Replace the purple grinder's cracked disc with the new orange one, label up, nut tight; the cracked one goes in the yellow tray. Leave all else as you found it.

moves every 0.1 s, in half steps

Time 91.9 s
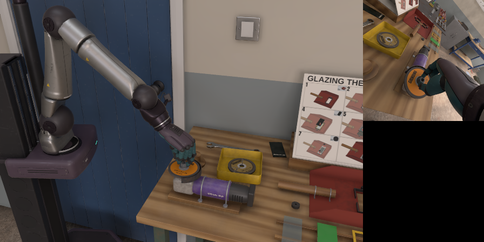C528 R502656470499600501591501457004t515536623i515564625m507545562r490543556l478542551e409556512

R499498503498574501500
R498498501498574501500e541518589
R500498500498586501500
R500498500497606499500
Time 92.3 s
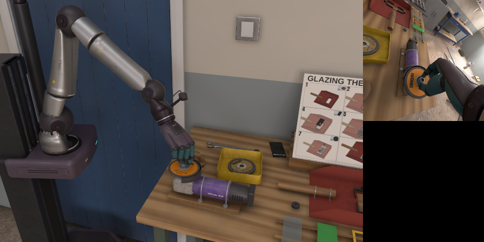C528 R502656470500600502565501424004t516536623i515564625m507545562r490543556l478542551e415558525

R500496500497624499500
R500496500497636499500t500504499i501492498
R500496500498640501500
R500498500498640501500
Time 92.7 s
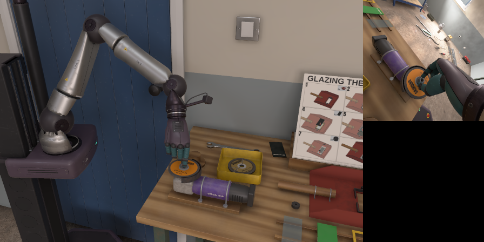C528 R502656470501600501507501400005t516535623i515563624m507545562r490543556l478542551e432570543

R500498500499640503500i501493499
R499498498501638502500
R499498498501638502500
R499500498503638501500
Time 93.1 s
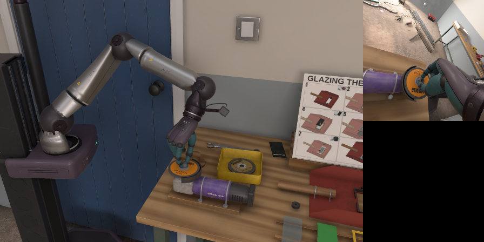C528 R503656470501600499426500432005t515535624i516563625m507545562r490543556l478542551e451586543

R497500499503630501500
R496500497503612501500
R497498499503582501500t500503499i500496499
R497498499503548501500t499500500i500501500
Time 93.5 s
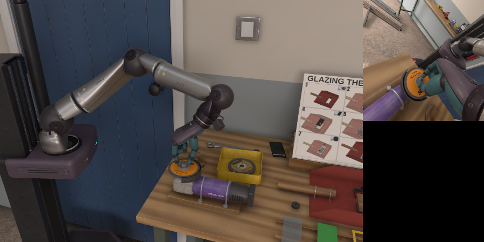C528 R503656469500600499400500493005t515534624i516563625m507545562r490543556l478542551e462596530

Rt500498500i500503500
Rt500496500i500504500
hold
Rt500496500i500501500m500499503r500499502l500499501
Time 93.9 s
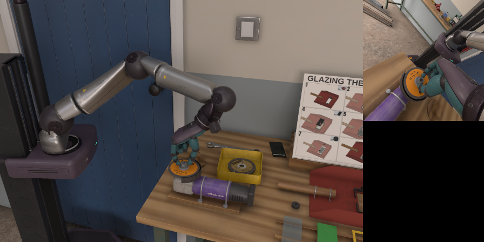C528 R503656469500600500400500502011t515531624i516567625m507545562r490543556l478542551e464597528

Rt500496500m500499506r500497503l500500503
Ri499500500r500498506l500499503
Rt500498501m499500506r500499504l501498506
Rm499500502r500500503
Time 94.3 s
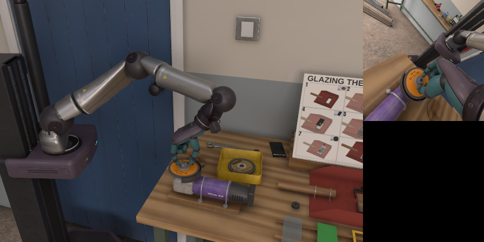C528 R503656469500600500400500502014t515527624i515567625m507544568r490540561l478541554e464597528

Rm500500502r500500502l500500503
Rt500499500m500500502r500500502l500500502
Rr500500502
Rm500500502r500500502
Rm500500502r500500502
Rm500500502
hold
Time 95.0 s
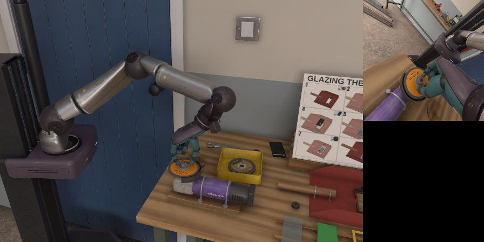C528 R503656469500600500400500502015t515525624i515567625m506544574r490540566l479540559e463596528

R496500497
hold
hold
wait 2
R496496500499468498500i500501500
